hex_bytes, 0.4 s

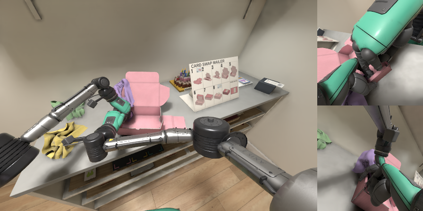R -198 407 337, -3 87 49, -3 -49 87, 0, tips 21 44 81, 17 50 125, 6 44 74, -10 40 67, -22 39 60. L -196 448 391, -23 97 4, -96 -23 12, 7, tips 18 -29 125, 24 -52 126, 8 -51 125, -10 -43 56, -22 -42 51. Base. Head -6 33. Camera 490, 1 66 75, 100 -1 0

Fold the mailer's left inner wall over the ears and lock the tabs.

800800800800800800FFF8008008008017E57F68008008008008008008008008007F87FA80080380F800FF17FF84081C80A7E480F7FE7DA815800800800800800800800800800800800
